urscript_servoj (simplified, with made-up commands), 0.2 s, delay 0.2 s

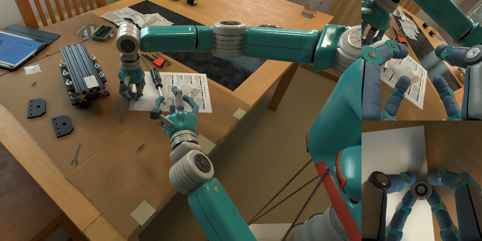R joints 67 46 -48 40 -109 88 -124, 607 -445 13, 1 0 -100, 61 -79 1, 20, tips 0 -18 123, 18 0 123, 0 15 124, -16 0 124. L joints 57 -4 -42 68 -85 27 -59, 477 -254 172, 14 -99 0, -4 -1 100, 45, tips 0 29 123, 29 0 123, 0 -29 123, -29 0 123. Torso joints 366. Camera 510 206 602, -8 -67 -74, -100 5 7
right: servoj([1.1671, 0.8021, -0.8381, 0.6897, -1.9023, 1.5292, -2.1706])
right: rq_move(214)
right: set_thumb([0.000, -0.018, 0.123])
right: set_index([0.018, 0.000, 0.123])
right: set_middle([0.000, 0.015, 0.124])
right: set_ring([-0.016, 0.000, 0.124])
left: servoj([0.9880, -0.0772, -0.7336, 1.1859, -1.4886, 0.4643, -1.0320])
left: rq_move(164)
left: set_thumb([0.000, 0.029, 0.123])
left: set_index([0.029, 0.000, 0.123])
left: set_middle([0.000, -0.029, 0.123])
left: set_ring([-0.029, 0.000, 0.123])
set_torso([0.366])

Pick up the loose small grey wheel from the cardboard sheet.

right: servoj([1.1638, 0.8021, -0.8375, 0.6907, -1.8989, 1.5305, -2.1709])
right: rq_move(255)
right: set_thumb([0.000, -0.003, 0.115])
right: set_index([-0.004, 0.000, 0.112])
right: set_middle([0.000, -0.006, 0.111])
right: set_ring([0.006, 0.000, 0.111])
left: rq_move(163)
left: set_index([0.030, 0.000, 0.123])
left: set_middle([0.000, -0.030, 0.123])
left: set_ring([-0.030, 0.000, 0.123])
